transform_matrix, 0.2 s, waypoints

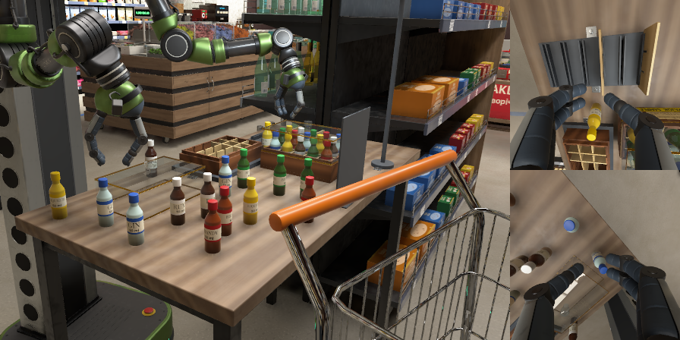R 422 -322 1004, -12 -10 -99, -76 -63 16, 32, tips 0 -25 146, 12 24 147, -12 24 147. L 533 456 964, -12 4 -99, 93 -35 -12, 25, tips 0 22 145, 12 -21 147, -12 -21 147. Base. Camera 1004 -1033 1283, -35 88 -32, 93 37 3
right matrix: 0.639 -0.760 -0.116 0.422 -0.769 -0.631 -0.103 -0.322 0.006 0.155 -0.988 1.004; gripper: 0.032; thumb: 0.000 -0.025 0.146; index: 0.012 0.024 0.147; middle: -0.012 0.024 0.147
left matrix: 0.355 0.928 -0.116 0.533 0.935 -0.352 0.041 0.456 -0.003 -0.123 -0.992 0.964; gripper: 0.025; thumb: 0.000 0.022 0.145; index: 0.012 -0.021 0.147; middle: -0.012 -0.021 0.147
base: 0.000 0.000 0.000

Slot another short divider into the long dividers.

right matrix: 0.632 -0.766 -0.118 0.422 -0.775 -0.623 -0.106 -0.322 0.008 0.158 -0.987 1.004
left matrix: 0.209 0.971 -0.119 0.545 0.978 -0.208 0.023 0.485 -0.002 -0.121 -0.993 0.939; index: 0.012 -0.021 0.146; middle: -0.012 -0.021 0.146
base: 0.000 -0.001 0.000
